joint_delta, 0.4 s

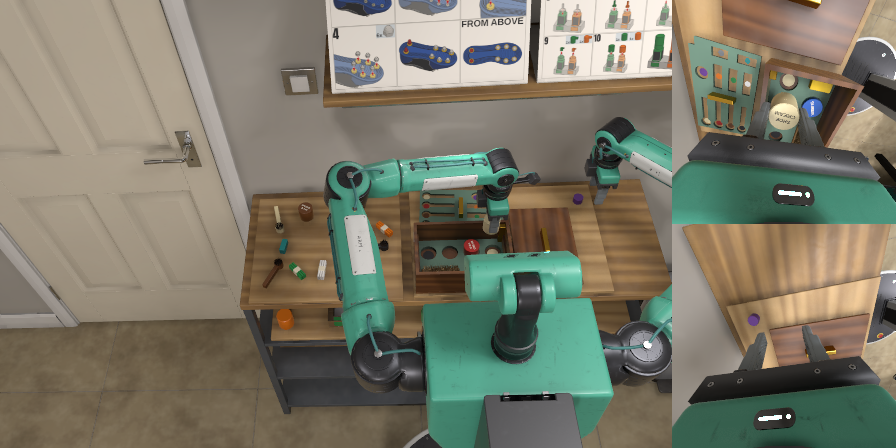R joints 102 51 -104 92 -83 85 -50, 633 -332 156, 0 0 -100, -100 2 0, 53. L joints 102 11 -101 93 101 -81 -9, 548 -48 162, 0 1 -100, -100 -2 0, 41. Torso joints 587. Base. Camera -534 214 1637, 59 8 -80, 1 -100 -9

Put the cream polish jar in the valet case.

R499500500500500499500500 L499482496499500507497490
